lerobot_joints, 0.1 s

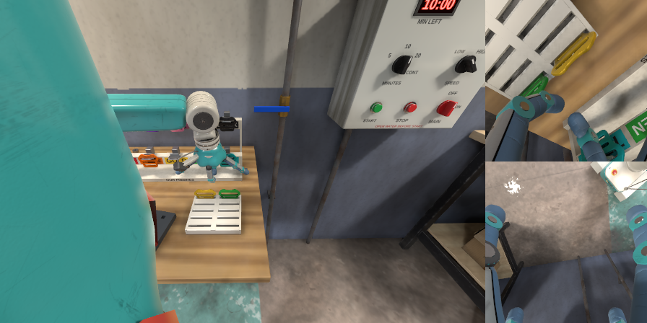R joints 86 42 -48 71 85 -115 -44, 537 -218 520, 0 0 -100, 0 100 0, 126, tips 0 -73 123, 72 0 123, 0 72 123, -72 0 123. L joints -10 51 -13 112 35 -84 -11, 298 468 109, 11 16 -98, -82 57 0, 126, tips 0 101 103, 12 0 123, 0 -98 106, -12 0 123. Torso joints 663. Base. Head 55 35. Camera 126 72 455, 47 67 -57, 82 -57 0
{"right_j1.pos": 86.5, "right_j2.pos": 42.3, "right_j3.pos": -47.9, "right_j4.pos": 70.7, "right_j5.pos": 85.5, "right_j6.pos": -115.1, "right_j7.pos": -44.5, "right_grip.pos": 100, "right_thumb_x.pos": 0.0, "right_thumb_y.pos": -72.6, "right_thumb_z.pos": 123.2, "right_index_x.pos": 72.4, "right_index_y.pos": 0.0, "right_index_z.pos": 123.3, "right_middle_x.pos": 0.0, "right_middle_y.pos": 72.4, "right_middle_z.pos": 123.3, "right_ring_x.pos": -72.4, "right_ring_y.pos": 0.0, "right_ring_z.pos": 123.3, "left_j1.pos": -9.6, "left_j2.pos": 51.0, "left_j3.pos": -12.7, "left_j4.pos": 112.1, "left_j5.pos": 34.7, "left_j6.pos": -83.8, "left_j7.pos": -11.5, "left_grip.pos": 100, "left_thumb_x.pos": 0.0, "left_thumb_y.pos": 101.0, "left_thumb_z.pos": 103.5, "left_index_x.pos": 11.5, "left_index_y.pos": 0.0, "left_index_z.pos": 122.7, "left_middle_x.pos": 0.0, "left_middle_y.pos": -98.5, "left_middle_z.pos": 106.4, "left_ring_x.pos": -11.8, "left_ring_y.pos": 0.0, "left_ring_z.pos": 122.9, "t1.pos": 663.1, "forward.pos": 0.0, "left.pos": 0.0, "turn_left.pos": 0.0, "pan.pos": 54.9, "tilt.pos": 34.9}

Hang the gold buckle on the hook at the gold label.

{"right_j1.pos": 86.5, "right_j2.pos": 42.3, "right_j3.pos": -47.9, "right_j4.pos": 70.6, "right_j5.pos": 85.4, "right_j6.pos": -115.1, "right_j7.pos": -44.5, "right_grip.pos": 100, "right_thumb_x.pos": 0.0, "right_thumb_y.pos": -72.5, "right_thumb_z.pos": 123.2, "right_index_x.pos": 72.3, "right_index_y.pos": 0.0, "right_index_z.pos": 123.3, "right_middle_x.pos": 0.0, "right_middle_y.pos": 72.3, "right_middle_z.pos": 123.3, "right_ring_x.pos": -72.3, "right_ring_y.pos": 0.0, "right_ring_z.pos": 123.3, "left_j1.pos": -11.1, "left_j2.pos": 49.4, "left_j3.pos": -14.6, "left_j4.pos": 110.4, "left_j5.pos": 31.8, "left_j6.pos": -80.7, "left_j7.pos": -11.3, "left_grip.pos": 100, "left_thumb_x.pos": 0.0, "left_thumb_y.pos": 101.0, "left_thumb_z.pos": 103.3, "left_index_x.pos": 11.3, "left_index_y.pos": 0.0, "left_index_z.pos": 122.6, "left_middle_x.pos": 0.0, "left_middle_y.pos": -99.7, "left_middle_z.pos": 105.0, "left_ring_x.pos": -11.7, "left_ring_y.pos": 0.0, "left_ring_z.pos": 122.9, "t1.pos": 663.1, "forward.pos": -0.3, "left.pos": 0.0, "turn_left.pos": 0.0, "pan.pos": 54.9, "tilt.pos": 34.9}
